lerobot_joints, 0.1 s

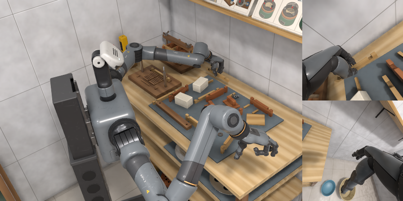R joints 8 74 32 123 72 -103 34, 463 -444 285, 1 -1 -100, 98 -20 1, 96, tips 17 -13 122, 29 106 123, 6 107 125, -13 40 67. L joints 64 71 -68 89 55 -59 62, 709 358 76, 2 1 -100, -95 -32 -2, 7, tips 17 -36 124, 25 -59 125, 6 -59 124, -13 -42 57. Torso joints 543. Base. Camera -14 -1152 1163, 16 78 -60, 95 -29 -12
{"right_j1.pos": 7.9, "right_j2.pos": 74.1, "right_j3.pos": 32.3, "right_j4.pos": 123.3, "right_j5.pos": 71.6, "right_j6.pos": -102.8, "right_j7.pos": 33.7, "right_grip.pos": 100, "right_thumb_x.pos": 16.8, "right_thumb_y.pos": -12.9, "right_thumb_z.pos": 121.8, "right_index_x.pos": 29.1, "right_index_y.pos": 106.0, "right_index_z.pos": 123.5, "right_middle_x.pos": 5.6, "right_middle_y.pos": 107.0, "right_middle_z.pos": 124.6, "right_ring_x.pos": -13.1, "right_ring_y.pos": 40.1, "right_ring_z.pos": 67.0, "left_j1.pos": 63.6, "left_j2.pos": 70.6, "left_j3.pos": -67.8, "left_j4.pos": 89.2, "left_j5.pos": 55.2, "left_j6.pos": -59.5, "left_j7.pos": 62.5, "left_grip.pos": 7, "left_thumb_x.pos": 16.5, "left_thumb_y.pos": -36.0, "left_thumb_z.pos": 123.7, "left_index_x.pos": 24.5, "left_index_y.pos": -58.7, "left_index_z.pos": 125.3, "left_middle_x.pos": 5.6, "left_middle_y.pos": -59.3, "left_middle_z.pos": 124.4, "left_ring_x.pos": -13.5, "left_ring_y.pos": -41.8, "left_ring_z.pos": 56.5, "t1.pos": 542.8, "forward.pos": 0.0, "left.pos": 0.0, "turn_left.pos": 0.0}

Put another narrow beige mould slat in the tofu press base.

{"right_j1.pos": 7.9, "right_j2.pos": 74.1, "right_j3.pos": 32.3, "right_j4.pos": 123.3, "right_j5.pos": 71.6, "right_j6.pos": -102.9, "right_j7.pos": 33.7, "right_grip.pos": 100, "right_thumb_x.pos": 16.8, "right_thumb_y.pos": -12.7, "right_thumb_z.pos": 121.9, "right_index_x.pos": 29.1, "right_index_y.pos": 105.9, "right_index_z.pos": 123.5, "right_middle_x.pos": 5.6, "right_middle_y.pos": 107.0, "right_middle_z.pos": 124.6, "right_ring_x.pos": -12.9, "right_ring_y.pos": 40.1, "right_ring_z.pos": 66.9, "left_j1.pos": 63.3, "left_j2.pos": 71.4, "left_j3.pos": -67.6, "left_j4.pos": 90.4, "left_j5.pos": 55.4, "left_j6.pos": -59.2, "left_j7.pos": 62.1, "left_grip.pos": 0, "left_thumb_x.pos": 19.6, "left_thumb_y.pos": -55.9, "left_thumb_z.pos": 116.2, "left_index_x.pos": 23.5, "left_index_y.pos": -47.1, "left_index_z.pos": 121.1, "left_middle_x.pos": 5.6, "left_middle_y.pos": -50.4, "left_middle_z.pos": 120.4, "left_ring_x.pos": -13.3, "left_ring_y.pos": -41.9, "left_ring_z.pos": 56.4, "t1.pos": 542.8, "forward.pos": 0.0, "left.pos": 0.0, "turn_left.pos": 0.0}
